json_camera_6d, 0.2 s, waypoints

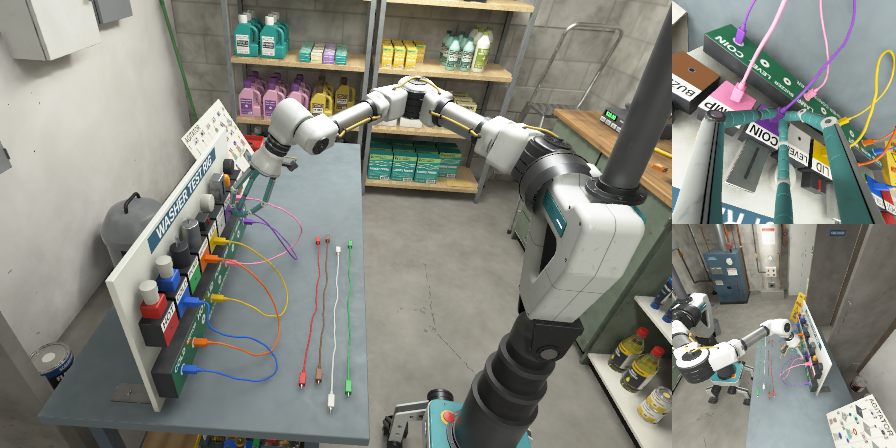R -258 -32 1031, -54 73 43, 13 57 -81, 4, tips 0 -18 196, 2 2 200, -4 1 201. Base. Camera 783, 6 -82 -57
{"arm": {"position": [-0.258, -0.032, 1.031], "rotation": [0.833, 0.382, 0.402, 0.128, 0.572, -0.810], "gripper": 0.004, "thumb": [0.000, -0.018, 0.196], "index": [0.002, 0.002, 0.200], "middle": [-0.004, 0.001, 0.201]}, "base": [0.000, 0.000, 0.000]}

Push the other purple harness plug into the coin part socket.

{"arm": {"position": [-0.261, -0.032, 1.031], "rotation": [0.831, 0.384, 0.402, 0.128, 0.572, -0.810], "gripper": 0.078, "thumb": [0.000, 0.018, 0.181], "index": [-0.051, -0.030, 0.159], "middle": [0.051, -0.029, 0.159]}, "base": [0.000, 0.000, 0.001]}
